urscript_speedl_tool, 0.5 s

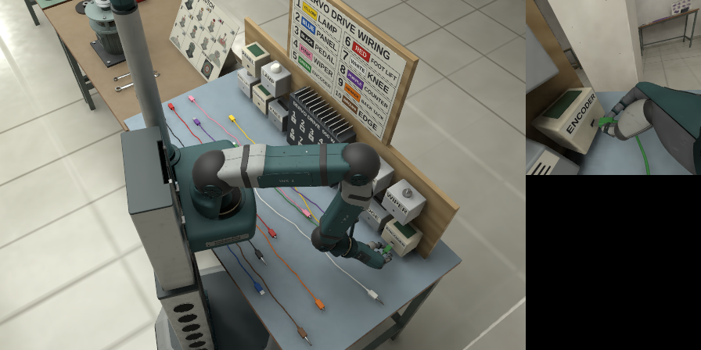R 386 1304 672, 65 56 52, 57 10 -81, 4, tips 15 33 125, 16 60 126, 7 45 63. Base. Camera 2158, 0 80 59, 100 0 0

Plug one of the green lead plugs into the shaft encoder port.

speedl(in_tool([0.008, 0.001, 0.012, 0.01, 0.00, -0.01]), a=5)
rq_move(255)
set_thumb([0.003, 0.008, -0.003])
set_index([0.001, -0.006, -0.001])
set_middle([0.000, 0.000, 0.000])
set_base([0.000, 0.000, -0.002])
